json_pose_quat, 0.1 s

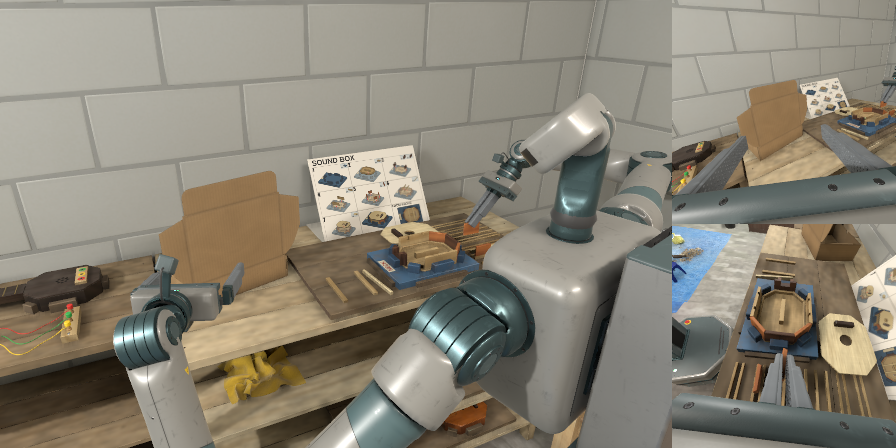R 557 -453 122, 18 61 -77, 96 -28 0, 7. L 511 433 289, 77 -61 -17, -62 -79 3, 128. Base. Camera -262 704 737, 72 -55 -41, -61 -79 -2
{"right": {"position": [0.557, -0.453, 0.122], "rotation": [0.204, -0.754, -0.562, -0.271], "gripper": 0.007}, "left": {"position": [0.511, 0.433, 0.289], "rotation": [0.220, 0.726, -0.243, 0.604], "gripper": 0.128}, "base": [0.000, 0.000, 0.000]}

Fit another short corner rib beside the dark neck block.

{"right": {"position": [0.556, -0.400, 0.140], "rotation": [0.183, -0.795, -0.502, -0.288], "gripper": 0.000}}
